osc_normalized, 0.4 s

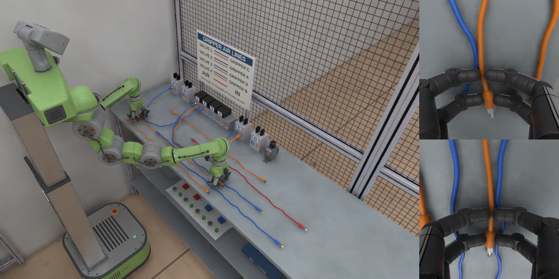R 492 -527 0, 1 0 -100, 99 10 1, 0, tips 18 -5 131, 18 12 129, -18 14 129, -18 -11 130. L 472 163 -2, 1 -1 -100, -100 5 -1, 3, tips 18 1 130, 18 -18 127, -18 -13 130, -18 13 130. Base. Camera -210 -1234 1217, 49 54 -68, 75 -67 1

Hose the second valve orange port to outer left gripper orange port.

[0.010, 0.009, 0.241, -0.010, 0.057, 0.170, 1.00, 0.000, 0.013, -0.008, 0.000, -0.022, -0.015, 0.000, -0.024, -0.010, 0.000, 0.021, -0.012, 0.023, -0.015, 0.245, 0.003, 0.056, -0.175, 1.00, 0.000, -0.080, -0.079, 0.000, 0.118, -0.096, 0.000, 0.114, -0.111, 0.000, -0.115, -0.115, 0.000, 0.000, 0.000]
